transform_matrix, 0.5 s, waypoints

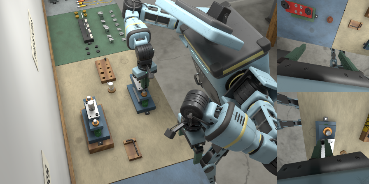R 366 -113 1018, 1 0 -100, 97 25 1, 12. L 376 398 1204, 0 0 -100, 0 -100 0, 110. Base. Camera 679 897 2060, -18 -67 -72, -95 30 -4
right matrix: -0.248 0.969 0.006 0.366 0.969 0.248 -0.002 -0.113 -0.003 0.005 -1.000 1.018; gripper: 0.012
left matrix: 1.000 0.001 -0.003 0.376 0.001 -1.000 -0.002 0.398 -0.003 0.002 -1.000 1.204; gripper: 0.110
base: 0.000 0.000 0.000

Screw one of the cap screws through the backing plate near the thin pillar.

right matrix: -0.201 0.980 0.008 0.366 0.980 0.201 0.005 -0.112 0.003 0.009 -1.000 1.019; gripper: 0.027
left matrix: 1.000 0.001 -0.002 0.376 0.001 -1.000 -0.002 0.398 -0.002 0.002 -1.000 1.204
